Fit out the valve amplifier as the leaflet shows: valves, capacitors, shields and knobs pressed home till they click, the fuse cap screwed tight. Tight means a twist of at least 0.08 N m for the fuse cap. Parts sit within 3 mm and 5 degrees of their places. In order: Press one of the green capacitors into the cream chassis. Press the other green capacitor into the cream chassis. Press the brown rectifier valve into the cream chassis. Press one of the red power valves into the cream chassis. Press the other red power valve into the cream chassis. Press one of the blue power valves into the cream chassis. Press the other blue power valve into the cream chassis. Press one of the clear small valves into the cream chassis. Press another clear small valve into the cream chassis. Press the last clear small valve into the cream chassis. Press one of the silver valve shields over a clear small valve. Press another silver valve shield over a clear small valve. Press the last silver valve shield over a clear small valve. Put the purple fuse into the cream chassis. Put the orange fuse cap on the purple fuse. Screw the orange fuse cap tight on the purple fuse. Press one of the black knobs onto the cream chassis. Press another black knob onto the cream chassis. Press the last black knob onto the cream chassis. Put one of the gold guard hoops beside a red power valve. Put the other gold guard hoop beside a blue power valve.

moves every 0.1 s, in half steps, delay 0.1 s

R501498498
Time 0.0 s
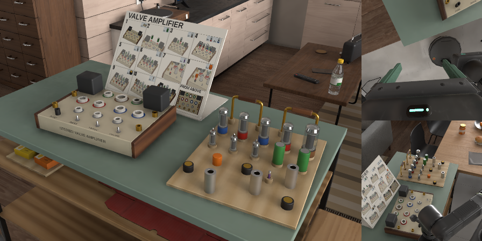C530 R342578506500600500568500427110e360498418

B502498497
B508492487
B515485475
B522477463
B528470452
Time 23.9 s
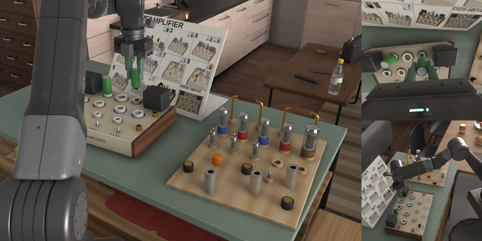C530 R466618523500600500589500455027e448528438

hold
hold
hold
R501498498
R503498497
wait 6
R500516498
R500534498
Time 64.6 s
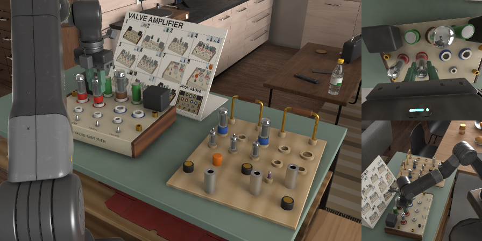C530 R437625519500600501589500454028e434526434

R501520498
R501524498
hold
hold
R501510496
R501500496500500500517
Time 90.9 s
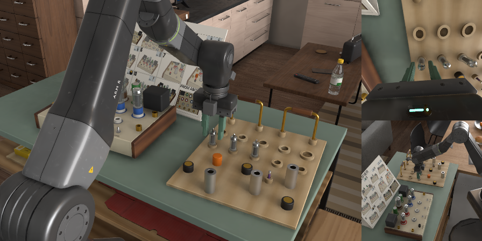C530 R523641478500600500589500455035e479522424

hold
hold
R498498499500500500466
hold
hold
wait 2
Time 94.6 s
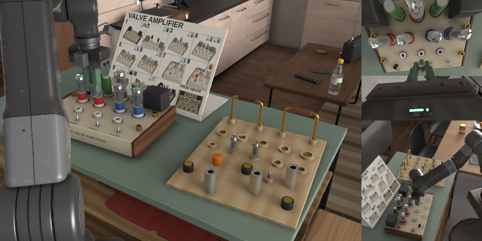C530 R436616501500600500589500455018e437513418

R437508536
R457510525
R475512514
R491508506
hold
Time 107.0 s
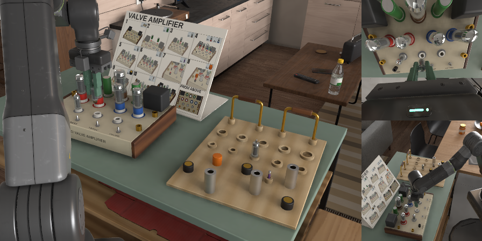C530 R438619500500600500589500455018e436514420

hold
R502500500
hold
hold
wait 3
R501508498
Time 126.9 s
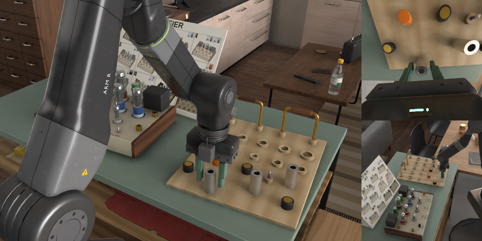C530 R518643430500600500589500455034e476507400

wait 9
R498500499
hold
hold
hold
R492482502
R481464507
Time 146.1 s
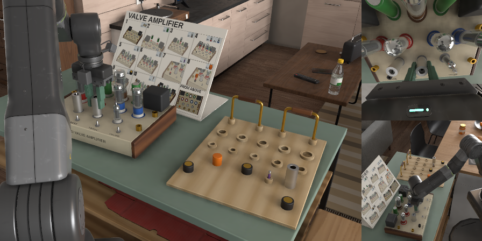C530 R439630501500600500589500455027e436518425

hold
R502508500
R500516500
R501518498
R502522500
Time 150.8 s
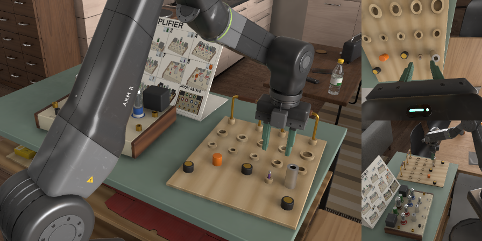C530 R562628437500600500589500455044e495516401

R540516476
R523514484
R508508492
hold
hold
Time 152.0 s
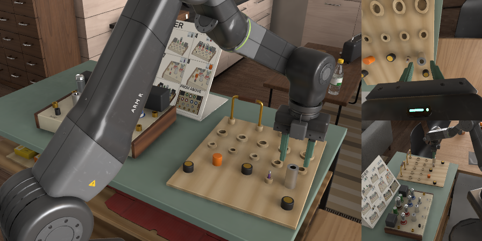C530 R568631434500600500589500455044e500518401

R500514498
R500532500
R500542500
R498542499500502500500
R497534497
R498524499500500500500
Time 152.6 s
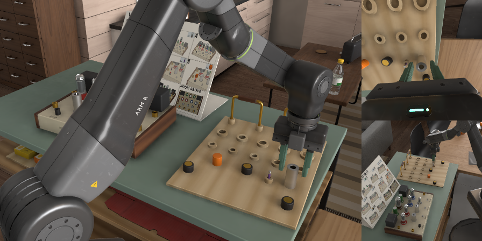C530 R568639434500600500589500454044e503522404

R500512498
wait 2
R498498499500500500460
R498498499500500500460
R498498499500500500460
hold
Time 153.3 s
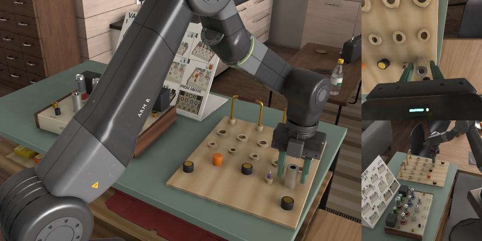C530 R568643434500600500589500454044e504524405

hold
R500498498500500500473
hold
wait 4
R496478499
R492458502
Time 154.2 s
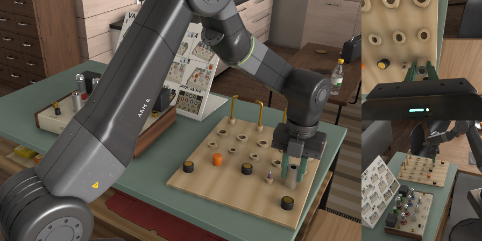C530 R568643434500600500589500454027e505524405

R480444509
R463438517
R444440526
R430446533
R419458538
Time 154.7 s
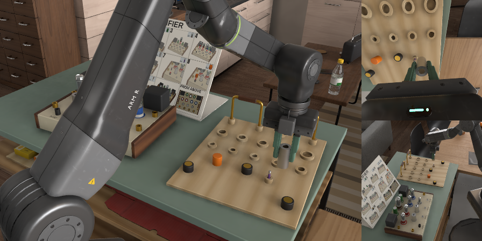C530 R560629438500600500589500454027e495516402

R412466544
R408474545
R408478545
R408480545
R406480545
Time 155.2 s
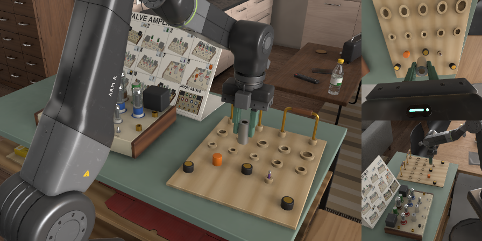C530 R537620451500600499589500454027e479509402

R406480545
R408480545
R408482545
R408482545
R408482545
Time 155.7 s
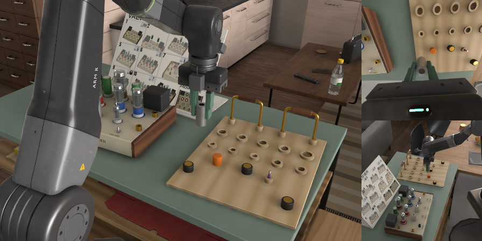C530 R511615464500600499589500454027e466505402

R408482545
R408484546
R408484546
R408484545
R408486545
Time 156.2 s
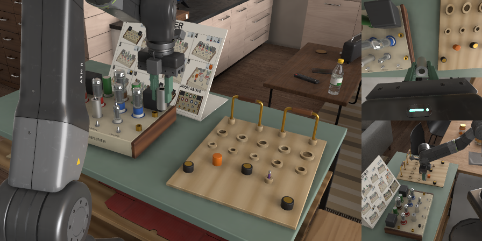C530 R486611477500600499589500454027e455505404

R410488546
R414492543
R424496536
R437498529502500500500
R458504520
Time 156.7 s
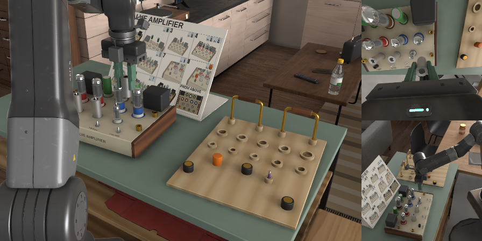C530 R460609490500600499589500454027e445507410

R474508512
R489506505
hold
hold
hold
hold
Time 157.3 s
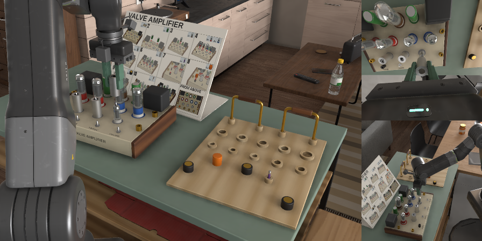C530 R455610493500600500589500454027e444508411

R504500499
hold
R503500497
hold
R501498498
hold
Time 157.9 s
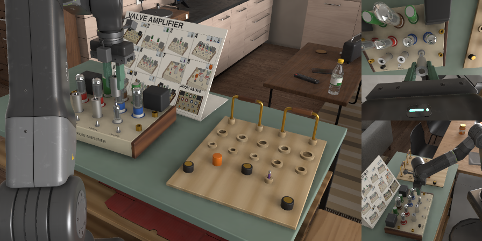C530 R455610493500600500589500454027e444508412

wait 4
R500516498
R497534497
R498548499
R500552498
R501552498
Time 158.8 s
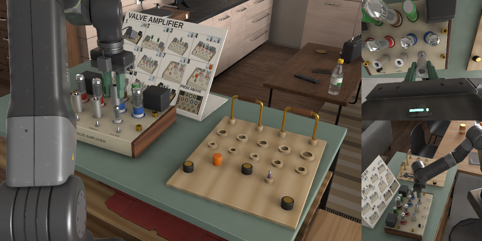C530 R455618493500600500589500454027e444510414

R501548496
R501536498
R501524498
R501516498
R500512498
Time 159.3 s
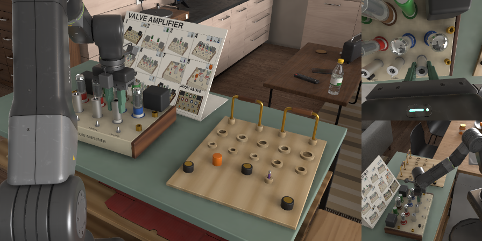C530 R455629492500600500589500454027e443513420

hold
hold
R502498500
hold
R501500498
R501508498
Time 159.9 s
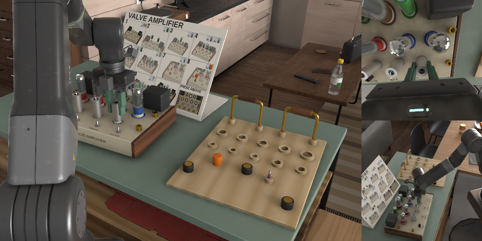C530 R455630493500600500589500454027e443514421

R500516498
R500518500
R500522500
R500524500
hold
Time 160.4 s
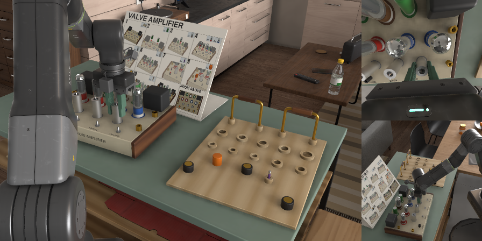C530 R455631493500600500589500454027e443515422

hold
hold
R500508498
R500500498498500500517
hold
hold
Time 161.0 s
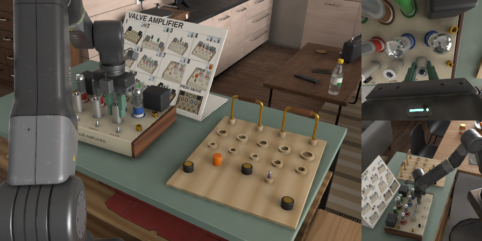C530 R455632493500600500589500454027e443515422

hold
R501498498
hold
R501494498
R501478498
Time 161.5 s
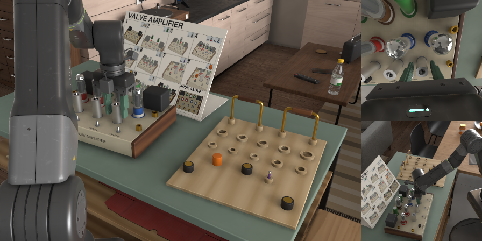C530 R455632493500600500589500454044e443515422

R503456497
R511434493
R522426487500500500478
R538440479
R555464471
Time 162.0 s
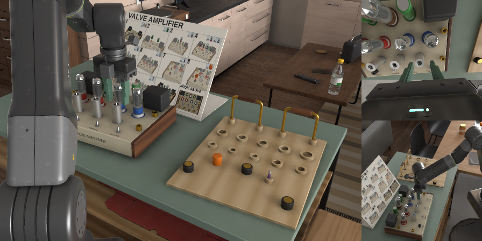C530 R457619491500600500589500454044e445510415

R573490462
R585508453
R593516449
R594518447
R596520446500500500500
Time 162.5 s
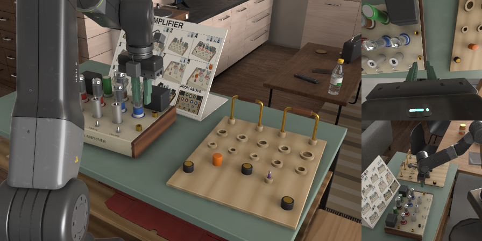C530 R480617479500600500589500454022e455506407

R594518447
R594518447
R594518447
R597518448
R595518449
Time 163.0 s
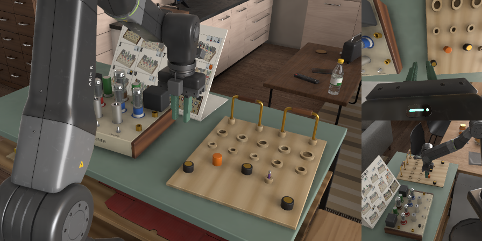C530 R503622466499600500589501454022e464506405

R595520449
R594520447
R594520447
R592522447
R591524450
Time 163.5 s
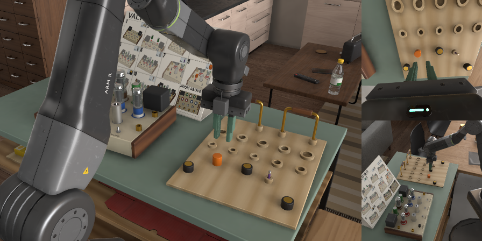C530 R530628452499600500589501454022e478510404

R589526452
R578526457
R563524464
R542520476
R523518484
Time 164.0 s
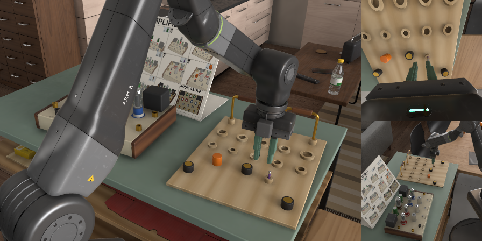C530 R552635440499600500589501454022e492516404

R508508492
hold
R498498499
hold
hold
hold
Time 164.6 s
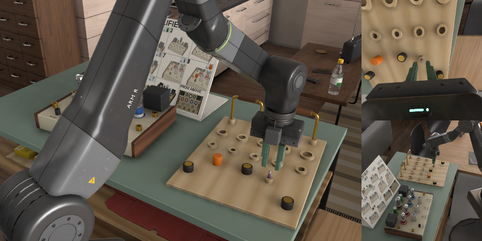C530 R556637438500600500589500454022e495517405

R497498497
R495498497
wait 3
R498510499
R500524498
R500526498
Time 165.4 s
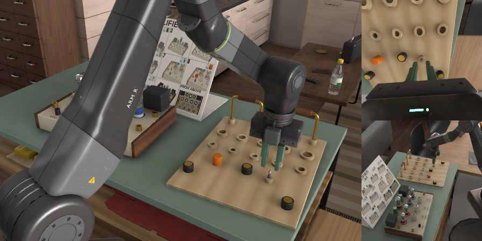C530 R555638438500600500589500454022e495518405

R500520498
hold
R498502499
R498498499502498500478
hold
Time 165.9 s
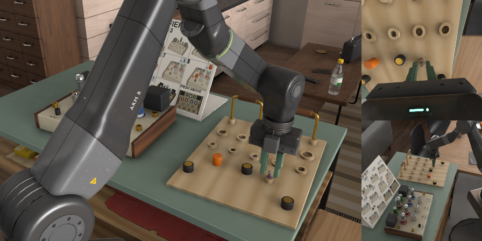C530 R555643438500600500589500454022e497520407

R499498496500500500500
hold
hold
R498498499
hold
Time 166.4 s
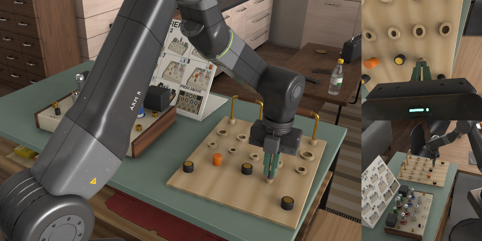C530 R555643438500600500589500455005e497520407

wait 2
R500480498
R498462499
R488452501
R477450507
R457452516
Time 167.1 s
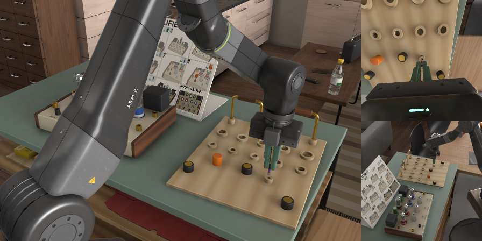C530 R554637439500600500589500455005e494517404

R438458525
R421462531
R412468535
R406472539
R403478540
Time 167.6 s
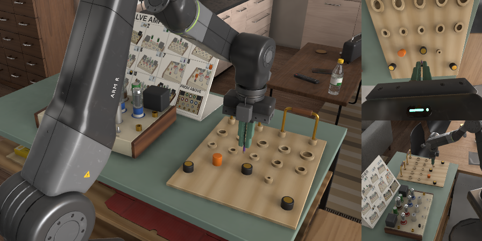C530 R537626446500600500589500455005e480509402

R403482540
R403484540
R403486540
R403488540
R403492540
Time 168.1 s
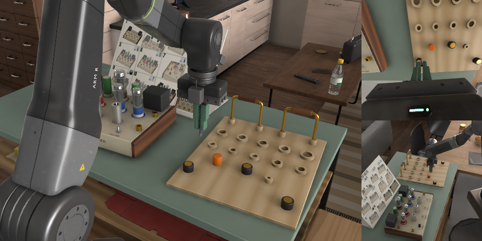C530 R510621458500600500589500455005e466505401

R403492540
R403492540
R403492540
R403494542
R405496541
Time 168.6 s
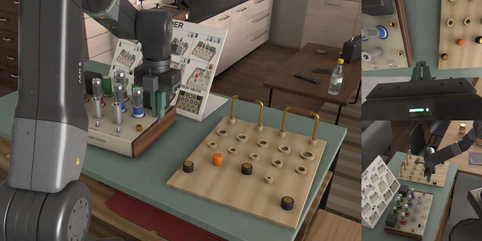C530 R481619471500600500589500455005e453504403

R405496541
R403496542
R403496540
R403496540
R405496541
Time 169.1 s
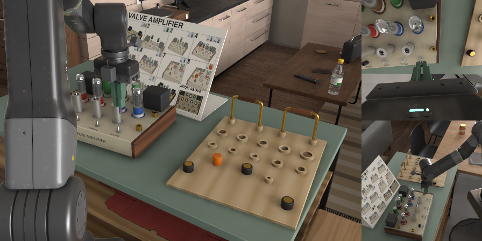C530 R457618481500600500589500455005e444506407

R405498541
R404500539
R404500539
R404500539
R408502538
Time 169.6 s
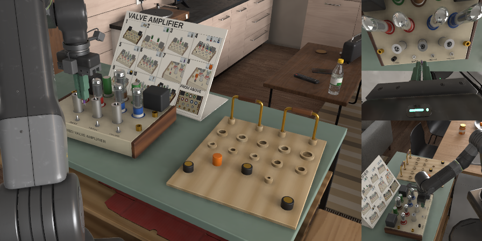C530 R430618493500600500589500455005e433511414

R422506533
R437508527
R457510518
R474510510
R490506502
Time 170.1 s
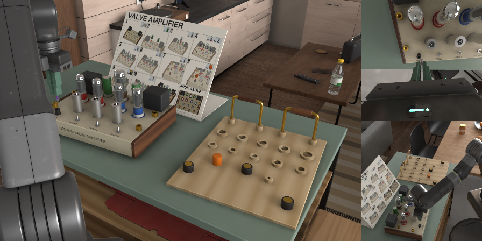C530 R410620502500600500589500455005e424517421

hold
R502498500
R502498500
hold
hold
R504498499
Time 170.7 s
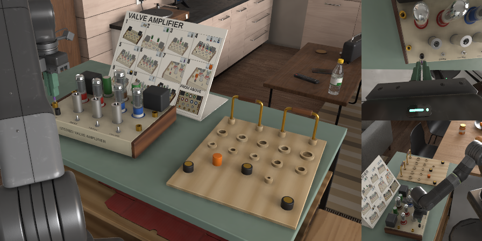C530 R408621503500600500589500455005e423518422

R506498499
hold
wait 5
R504514499
R504526501
R502528501501502498500
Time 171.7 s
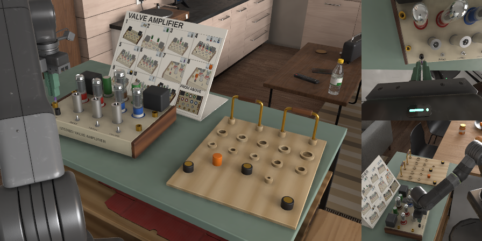C530 R409622503500600500589500455005e423519423

R502522500
R501518498
R503514497
R504514499
R502514500
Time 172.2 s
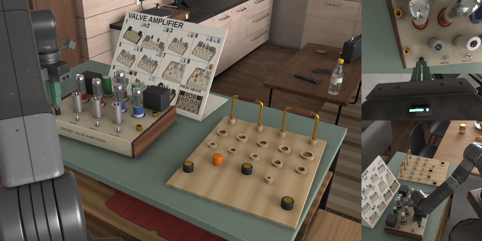C530 R409628503501600500589500454005e422521425

R502512500
R504512499
hold
hold
R502502500500500500517
